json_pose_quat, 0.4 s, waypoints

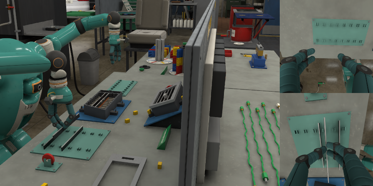R 469 -345 72, 4 -1 -100, -100 3 -4, 0, tips 0 -7 145, 12 7 146, -12 7 146. L 435 399 143, 0 0 -100, -3 -100 0, 60, tips 0 39 145, 12 -38 147, -12 -38 147. Base. Camera 972 -1312 554, -21 92 -32, 97 22 0
{"right": {"position": [0.469, -0.345, 0.072], "rotation": [0.012, -0.697, 0.717, -0.017], "gripper": 0.000, "thumb": [0.000, -0.007, 0.145], "index": [0.012, 0.007, 0.146], "middle": [-0.012, 0.007, 0.146]}, "left": {"position": [0.435, 0.399, 0.143], "rotation": [0.001, -1.000, 0.015, 0.000], "gripper": 0.060, "thumb": [0.000, 0.039, 0.145], "index": [0.012, -0.038, 0.147], "middle": [-0.012, -0.038, 0.147]}, "base": [0.000, 0.000, 0.000]}

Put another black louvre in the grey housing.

{"right": {"position": [0.501, -0.195, 0.093], "rotation": [-0.011, -0.699, 0.715, 0.007], "thumb": [0.000, 0.017, 0.130], "index": [0.012, -0.012, 0.136], "middle": [-0.012, -0.011, 0.136]}, "left": {"position": [0.435, 0.400, 0.143], "thumb": [0.000, 0.039, 0.146]}}
